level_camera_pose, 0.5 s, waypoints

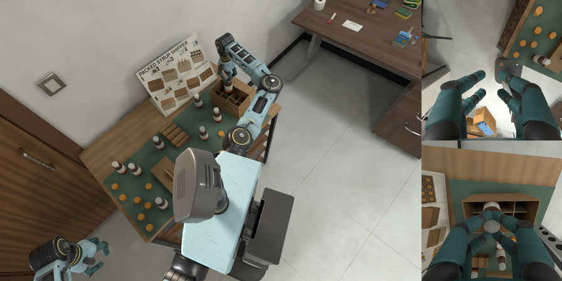R -23 944 868, 0 100 -1, 77 -1 -64, 0, tips 19 -5 131, 19 7 131, -19 6 131, -19 -6 131. L -474 819 21, 0 100 0, 37 0 93, 20, tips 19 18 131, 19 -18 131, -19 -18 131, -19 18 131. Base. Camera 1148, -11 88 47, 99 12 0
R494736467500600499577499436000t500500500i500500500m500500500r500500500 L382705255500600500537500593020t500500500i500500500m500500500r500500500 B500500500

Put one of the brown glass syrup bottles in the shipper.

R494753466500600500577500436000t500511494i500483491m500483491r500516492 Li500499500m500499500r500501500
